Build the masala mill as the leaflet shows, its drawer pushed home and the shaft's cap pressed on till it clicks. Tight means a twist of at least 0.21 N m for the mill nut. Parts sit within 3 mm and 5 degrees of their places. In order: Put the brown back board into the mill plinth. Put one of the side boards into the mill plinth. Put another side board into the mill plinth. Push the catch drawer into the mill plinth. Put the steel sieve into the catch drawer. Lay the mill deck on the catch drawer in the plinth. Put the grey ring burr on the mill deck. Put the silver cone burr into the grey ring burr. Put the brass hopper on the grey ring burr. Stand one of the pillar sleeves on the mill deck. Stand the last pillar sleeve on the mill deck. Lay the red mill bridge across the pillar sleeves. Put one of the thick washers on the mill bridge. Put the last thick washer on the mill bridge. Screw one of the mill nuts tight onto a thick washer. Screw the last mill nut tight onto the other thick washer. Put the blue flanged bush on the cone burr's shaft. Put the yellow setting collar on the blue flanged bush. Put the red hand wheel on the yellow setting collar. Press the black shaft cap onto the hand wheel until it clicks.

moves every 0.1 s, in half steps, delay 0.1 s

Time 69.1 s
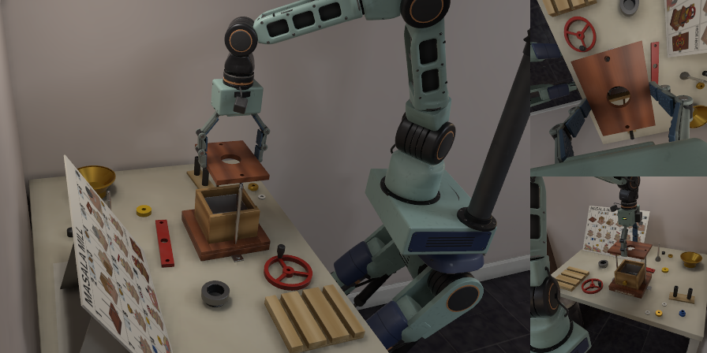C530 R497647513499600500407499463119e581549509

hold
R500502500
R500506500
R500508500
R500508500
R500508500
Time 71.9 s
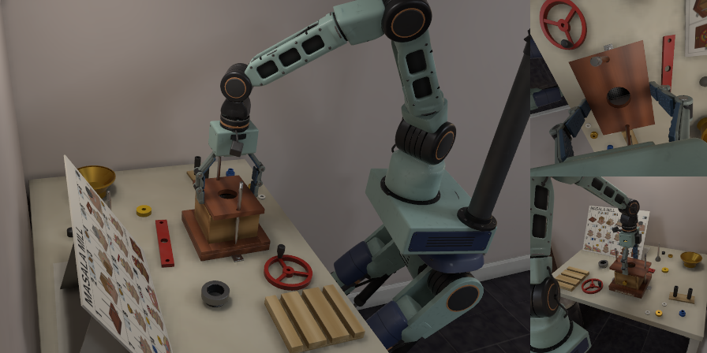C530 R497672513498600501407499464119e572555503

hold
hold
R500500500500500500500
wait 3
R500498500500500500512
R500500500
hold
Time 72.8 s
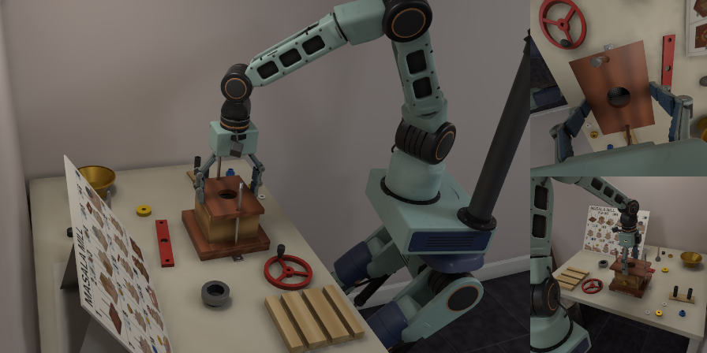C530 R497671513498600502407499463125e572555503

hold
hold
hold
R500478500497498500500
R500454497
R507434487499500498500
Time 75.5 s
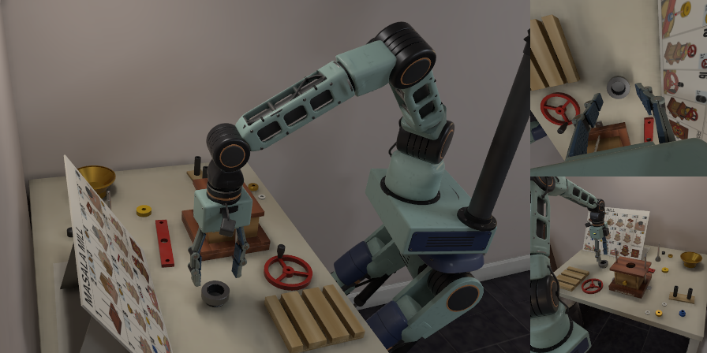C530 R495680455499600500408499460074e569570480

R500532500e495516486
R498542501
R500540503
R501534502
R502524499
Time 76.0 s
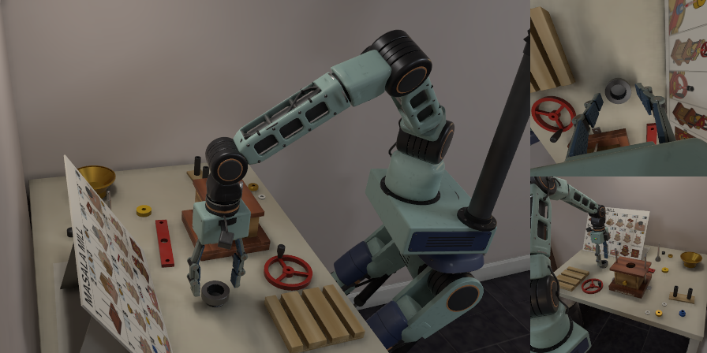C530 R495689455499600500408499460074e567574477

hold
R498502501
hold
R500500500500500500472
R500500500
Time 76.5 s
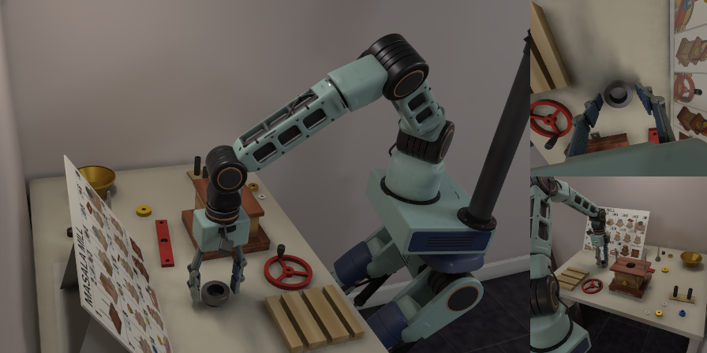C530 R495692455499600500408499460074e566575477

hold
hold
hold
hold
hold
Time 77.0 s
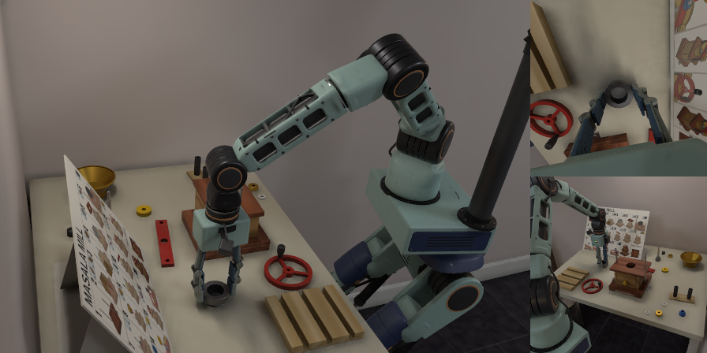C530 R495692455499600500408499460057e566575477

hold
R500478500
R498456504
R487436520
R478426537e505472526
R468416557500502500500e503470533
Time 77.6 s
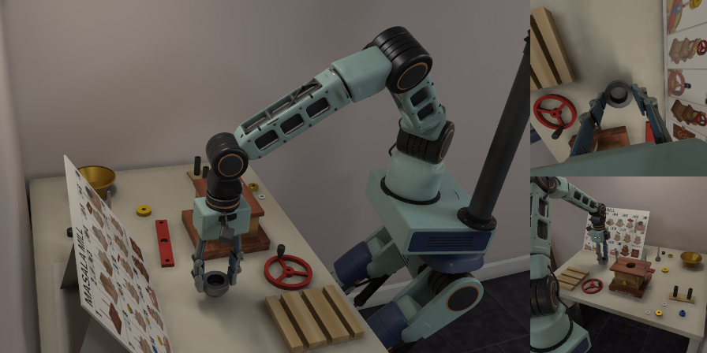C530 R493681458499600500408499460057e568570481

R468416567e499470538
R472422569
R479430569
R487436573502502499500
R492440582
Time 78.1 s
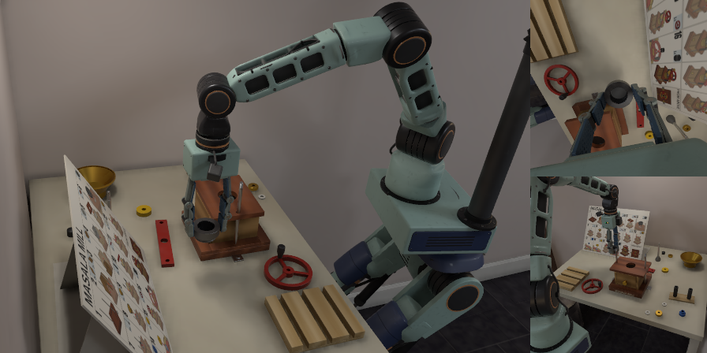C530 R486661476499600500408499461057e569561492

R500450586500502500500
R510462586e518474537
R521470587500502500500
R530478585502502499500
R533500580
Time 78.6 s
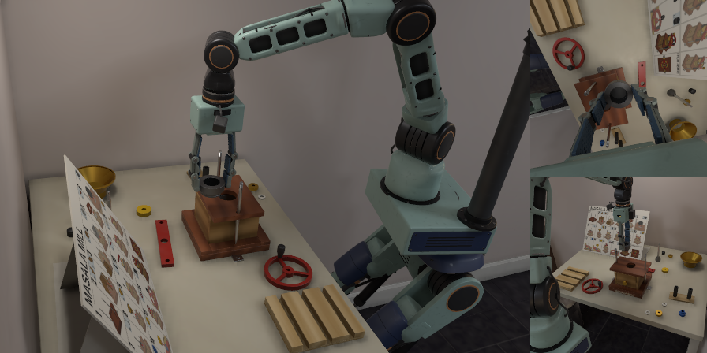C530 R489650500498600500407498463057e575553504

R535524566
R527542545
R517546525
R508542511502502499500
R502528503
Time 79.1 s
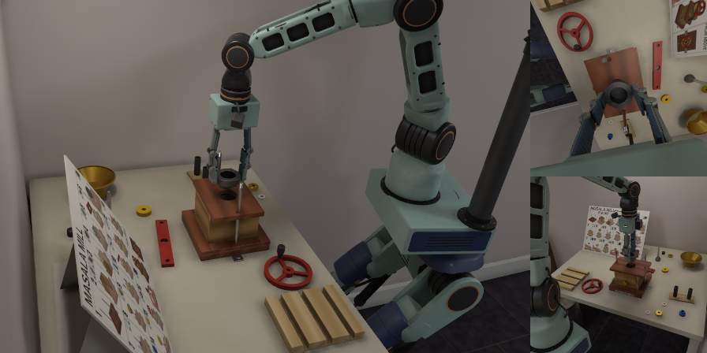C530 R497658513499600500407499463057e576552508

R500514500
hold
hold
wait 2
R500500500
R500506500
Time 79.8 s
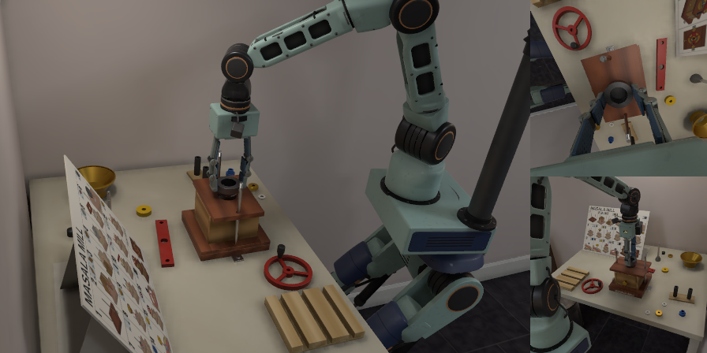C530 R497661513499600501407500463057e575552507

R502508499
R502508499
R500508500e497504492
R500508500e496504491
R499506498
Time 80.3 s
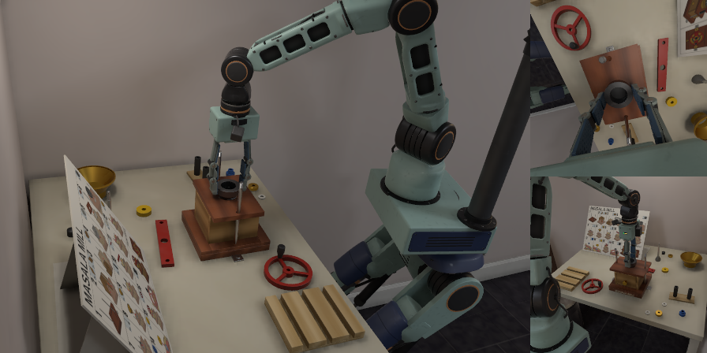C530 R497664513499600501407500464057e574553506

R500506500
R500508500
R500508500
hold
R500502500
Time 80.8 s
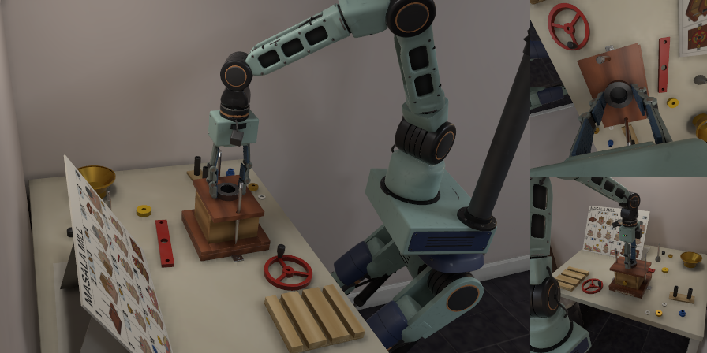C530 R497666513499600501407500463057e574553505

hold
hold
R500502500500500500512
hold
hold
hold
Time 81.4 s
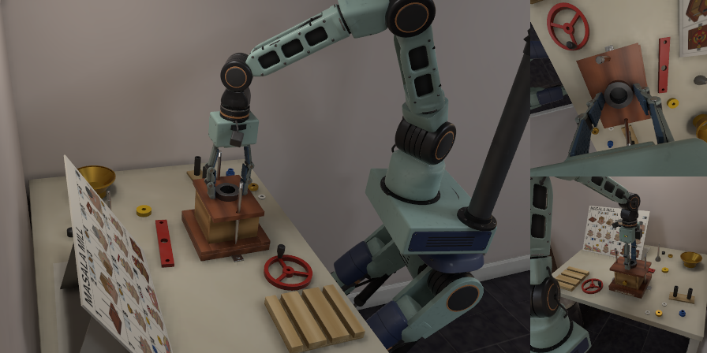C530 R497666513499600500407499463069e574553505

hold
hold
R500476500
R497452500500498500500
R485434497501494502500
R465430494502488503465
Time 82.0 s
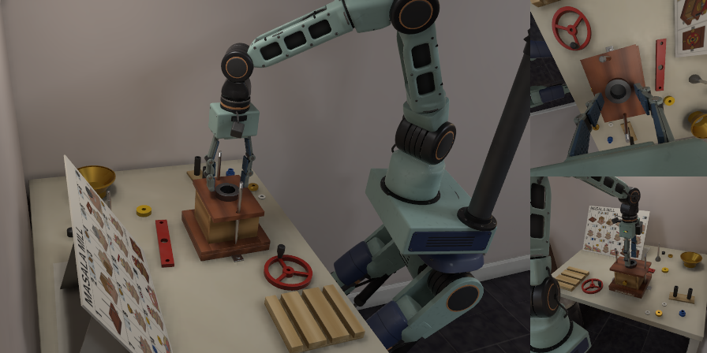C530 R495657513498600501408499462069e576551507

R438446492502478506500
R416472489503470508500e455528481
R392490487507464510500e435542474
R378496482508458511500e427552480
R374496483508456514500e423556488
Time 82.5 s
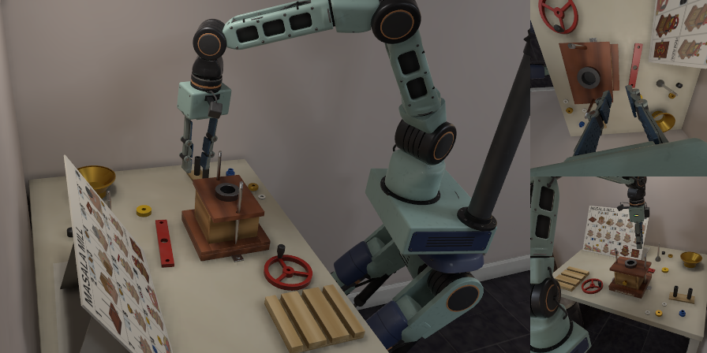C530 R471649510491599505423496436034e563560504

R374496483508456514500e424562495
R377496483510456513500e423568501
R382500484511458512500
R395510487511464512500
R412524490508470511500
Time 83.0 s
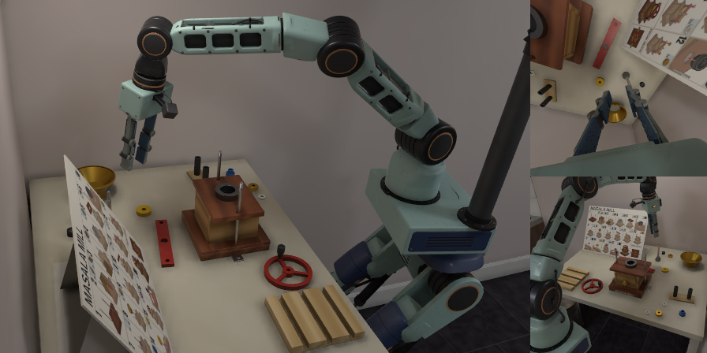C530 R439648506480597509453499412034e541580505

R437542493506478508500
R464552495502488506500
R483546498501494504500
R494530499
R499516498
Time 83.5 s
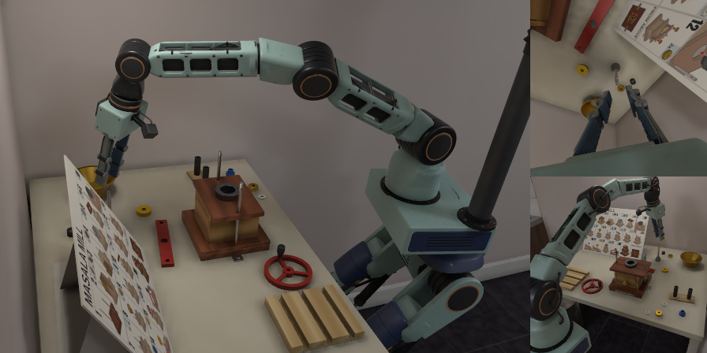C530 R430659505475596510464500407034e535590506

hold
hold
hold
hold
R498516501
R500536503
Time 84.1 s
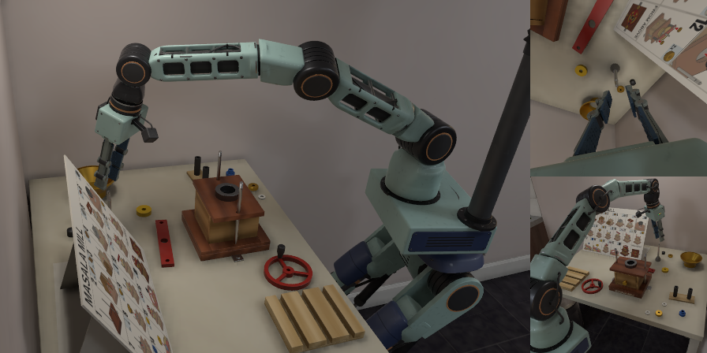C530 R430661505475596510464500407034e535590506

R500552503
R500554500
R500554500
R502546499e497514487
R502534499
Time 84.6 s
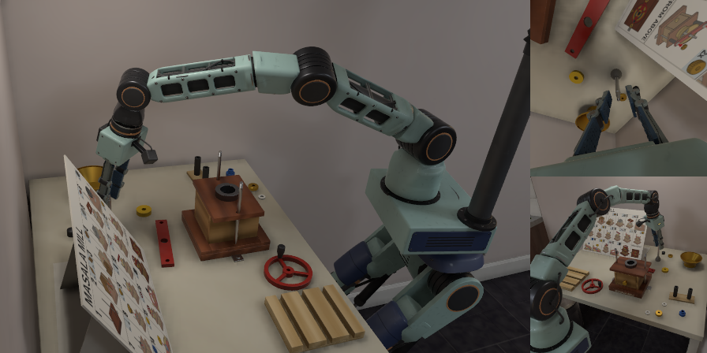C530 R430675505475596510464500407034e534593504

R500524500
R500512500
hold
hold
R500500500500500500466
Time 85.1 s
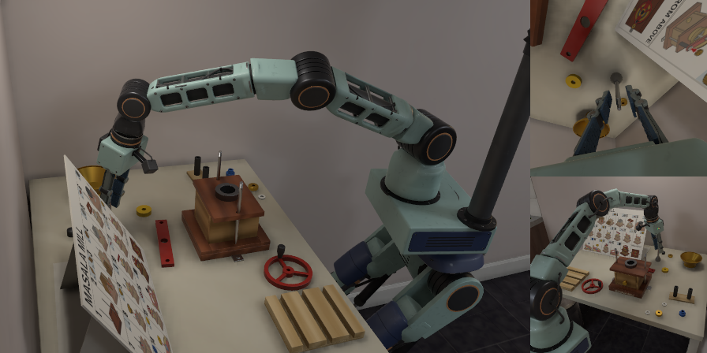C530 R430678505475596510464500407034e534594503

R498500501
hold
hold
hold
hold
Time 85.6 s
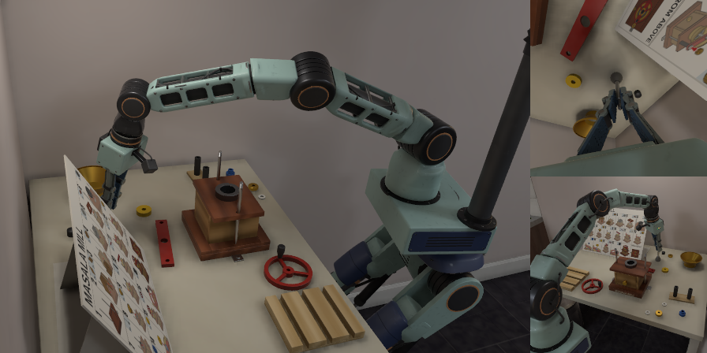C530 R430678505475596510464500407009e534594503

hold
hold
R502476499
R507450500
R531430504
R559424508500502500500
